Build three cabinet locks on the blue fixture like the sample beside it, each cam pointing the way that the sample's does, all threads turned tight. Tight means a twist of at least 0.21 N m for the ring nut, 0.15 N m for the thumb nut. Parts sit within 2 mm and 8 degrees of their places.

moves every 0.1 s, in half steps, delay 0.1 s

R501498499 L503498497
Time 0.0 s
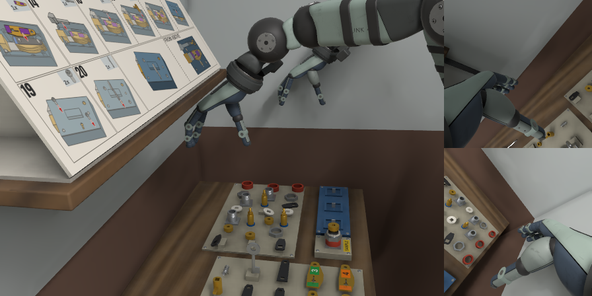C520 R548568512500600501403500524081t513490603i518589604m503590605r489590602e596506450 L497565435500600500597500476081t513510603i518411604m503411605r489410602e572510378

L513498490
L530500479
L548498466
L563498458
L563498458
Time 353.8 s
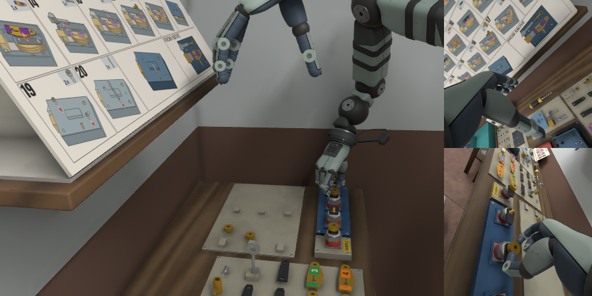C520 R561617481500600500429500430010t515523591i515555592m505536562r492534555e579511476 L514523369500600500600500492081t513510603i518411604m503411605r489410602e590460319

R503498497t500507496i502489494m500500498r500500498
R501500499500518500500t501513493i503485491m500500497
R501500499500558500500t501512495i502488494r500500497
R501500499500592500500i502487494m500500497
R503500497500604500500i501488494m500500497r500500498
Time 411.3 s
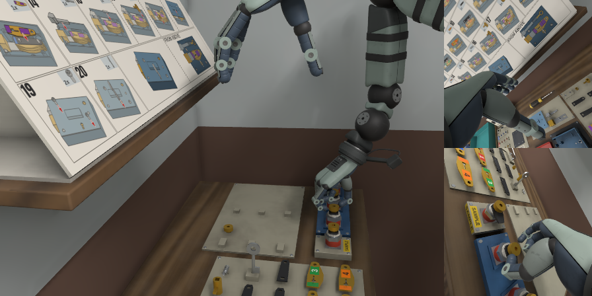C520 R556617462500600500408500460016t514520590i514560591m505536562r491534556e585503477 L514523369500600500600500492081t513510603i518411604m503411605r489410602e590459319

R501498496499464499500i500496500
Rt500498500i500500501
Rt500501499i501496498m500500499r500500499
Rt501508496i502490495m500500498r500500497
Rt502517493i503483491m500500497
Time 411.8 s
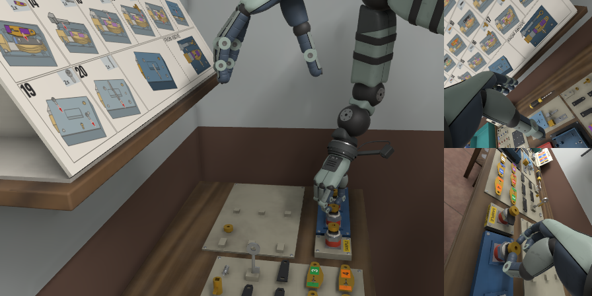C520 R556617461500600500429500430011t514523590i514555592m505536562r491534556e582504475 L514523369500600500600500492081t513510603i518411604m503411605r489410602e590459319

R501500499500524500500t502516493m500500497e517500511
R503500497500566500500m500500497r500500498
R506500497500598500500t501515494i499486493m500500497r500500498
R506502497500608500500t501514494i498488494r500500498
R504502496500598500500t502512495i496489495m500500497r500500498
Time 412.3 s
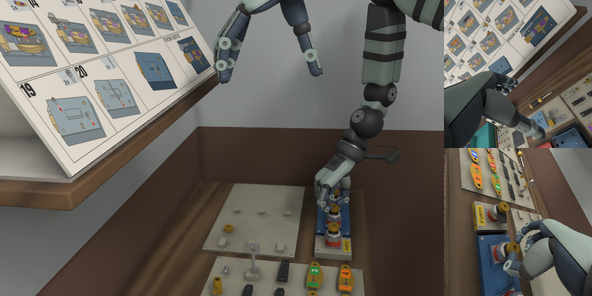C520 R556617462500600500406500466008t514524590i521552591m505536558r491534552e587503478 L514523369500600500600500492081t513510603i518411604m503411605r489410602e590460319

R504504496503580500500t504510496i494491495r500500498
R503504497501566499500t503508497i499492496m500500498r500501498e477504489
R504504499500560500500t503506497i501494497m500501498r500501498
R504502499500554500500t503505498i501495498
R504502499500546500500t502504498r500501498
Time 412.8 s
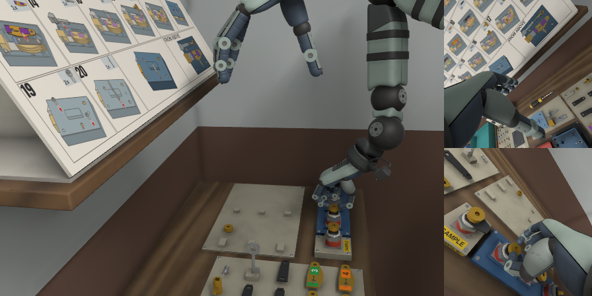C520 R556617461500600499407500538008t514524590i515553591m505536554r491535549e583503476 L514523369500600500600500492081t513510603i518411604m503411605r489410602e590459319

R503502497501542501500m500501499
R503502497503542500500t501505498i501494497r500501499
R503502497500544500500t501506498i501493497
R501502496500552500500
R503500497500560500500t501507498i501492497
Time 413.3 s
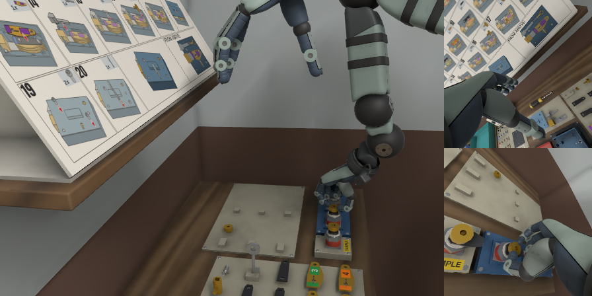C520 R557618461500600499431500572009t515525590i515553591m505538553r491536547e566504458 L514523369500600500600500492081t513510603i518411604m503411605r489410602e590459319

R503500497501562499500
R501502496501574499500
R501502496501592501500
R501502496501604501500t501506498i501493497
R501502496500608500500e501514513
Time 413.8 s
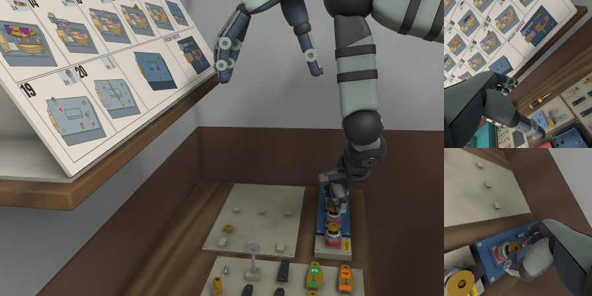C520 R557618461499600500490500600009t515525590i515553591m505538553r491536547e557506444 L514523369500600500600500492081t513510603i518411604m503411605r489410602e590459319

R501502496499610499500
R501502496499610499500
R501502496500608500500
R501502496500608500500
R501502496499608499500
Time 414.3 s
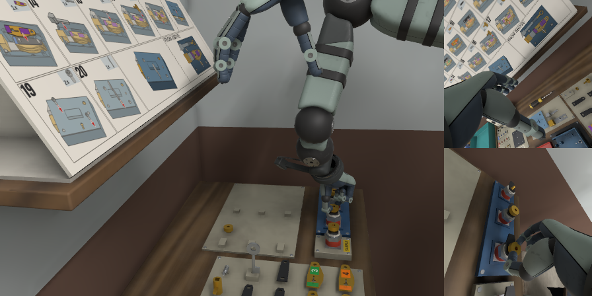C520 R557618461499600500579500561009t515525590i515553591m505538553r491536547e559510451 L514523369500600500600500492081t513510603i518411604m503411605r489410602e590459319

R501502496499608499500
R500502497500610500500
R500502497500610500500e557542581
R500500497500586500500t500503499i500496499
R501500499500546500500t499500500i500500501
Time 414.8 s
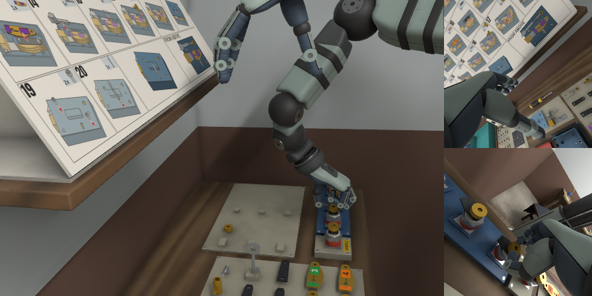C520 R556618460500600500594501466009t515524590i515553591m505538553r491536547e569518469 L514523369500600500600500492081t513510603i518411604m503411605r489410602e590459319

R501500496500490500500t500499500i500501500
R503500494500436500500
R503500494500404500500t500498500i500501499
R503498497500392500500i500501500
R504498501500392500500t499495501i499504500
